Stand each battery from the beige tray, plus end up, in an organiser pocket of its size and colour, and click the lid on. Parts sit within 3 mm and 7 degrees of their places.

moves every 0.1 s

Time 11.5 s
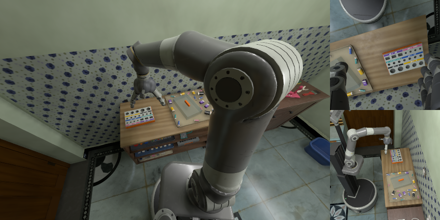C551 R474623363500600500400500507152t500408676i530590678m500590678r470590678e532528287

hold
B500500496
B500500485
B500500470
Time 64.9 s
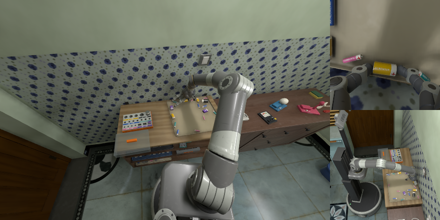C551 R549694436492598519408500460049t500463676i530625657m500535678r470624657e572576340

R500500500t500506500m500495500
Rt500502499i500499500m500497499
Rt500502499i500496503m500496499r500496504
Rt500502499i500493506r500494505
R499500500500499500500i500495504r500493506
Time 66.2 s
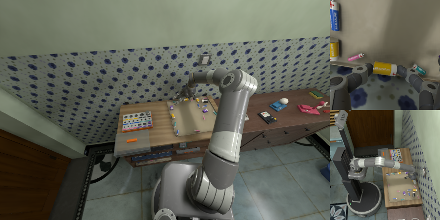C551 R549688434494598520404500471047t500463676i530612666m500534678r470613666e570570337

R497499486499518500500
R498499486499518500500
R498500487500518500500
R498501487500518500500
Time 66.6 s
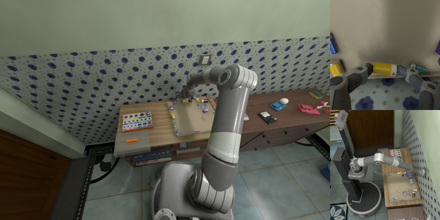C551 R548688428500598521400500499047t500463676i530613666m500534678r470613666e565564334

R498501486500517500500
R498501487500517499500
R498501487499518500500
R497502487499518500500
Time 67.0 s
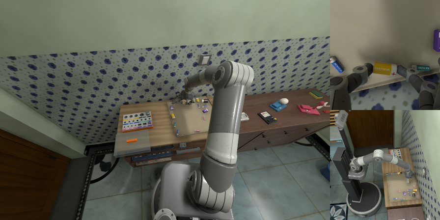C551 R547688422505598520404500526047t500463676i530613666m500534678r470613666e558559332

R498502486500518499500
R498502486500518500500
R497502487500517500500
R498503489500516500500
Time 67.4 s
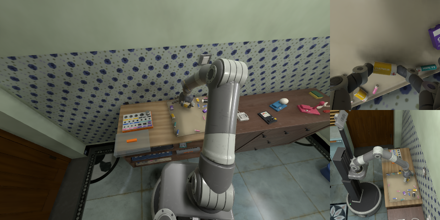C551 R546690416511598518414500551047t500463676i530613666m500534678r470613666e551556331

R499506491499512500500
R500509494499507500500
R500510497500503500500
R500508500
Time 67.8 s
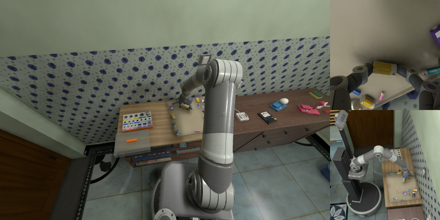C551 R546694414512598517420500560047t500463676i530613666m500534678r470613666e548556332

R499504500
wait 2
Rt500501500m500498500
Rt500499500m500499500
Rt500498500m500502500
